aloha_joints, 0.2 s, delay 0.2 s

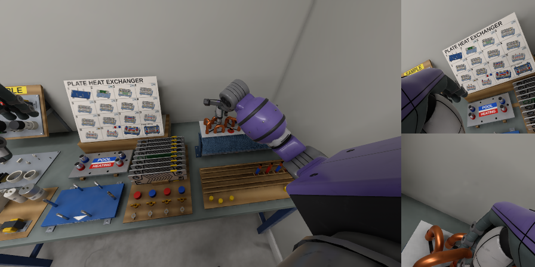R joints 38 41 -13 107 21 -91 47, 511 -339 208, 5 3 -100, 87 -50 3, 4, tips 16 37 124, 24 56 125, 6 56 125, -10 38 59. L joints 125 58 -83 127 -99 91 -111, 408 168 444, 0 0 -100, -100 0 0, 96, tips 15 12 123, 21 -106 124, 4 -106 125, -13 -107 122. Torso joints 517. Base. Head -27 44. Camera 102 -37 609, 64 -33 -70, -46 -89 0
[2.187, 1.007, -1.441, 2.217, -1.727, 1.583, -1.941, 1.00, 0.015, 0.012, 0.123, 0.021, -0.106, 0.124, 0.004, -0.106, 0.125, -0.013, -0.107, 0.122, 0.669, 0.715, -0.233, 1.867, 0.371, -1.584, 0.828, 0.04, 0.016, 0.037, 0.124, 0.024, 0.056, 0.125, 0.006, 0.056, 0.125, -0.010, 0.038, 0.059, 0.517, 0.000, 0.000, 0.000, -0.473, 0.769]

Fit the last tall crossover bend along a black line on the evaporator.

[2.187, 1.007, -1.441, 2.217, -1.727, 1.583, -1.941, 1.00, 0.015, 0.012, 0.123, 0.021, -0.106, 0.124, 0.004, -0.106, 0.125, -0.013, -0.107, 0.122, 0.666, 0.715, -0.233, 1.866, 0.369, -1.580, 0.829, 0.05, 0.016, 0.035, 0.124, 0.024, 0.057, 0.125, 0.006, 0.057, 0.125, -0.010, 0.038, 0.059, 0.517, 0.000, 0.000, 0.000, -0.473, 0.769]
